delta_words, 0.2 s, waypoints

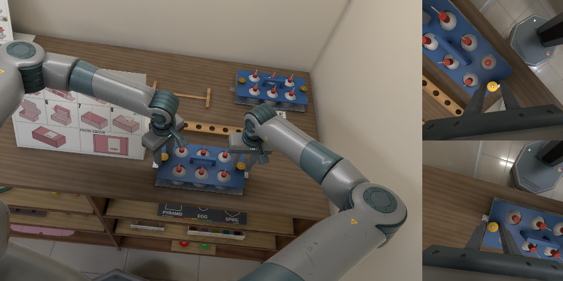R 204 884 478, 0 100 0, -100 0 -4, 40. L -53 884 496, -1 100 0, -64 -1 -77, 40. Base. Camera 950, 10 84 54, 99 -12 0

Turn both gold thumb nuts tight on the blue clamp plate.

R right 0 cw 2 close 40 L right 0 cw 2 tipright 1 close 40 B500500500
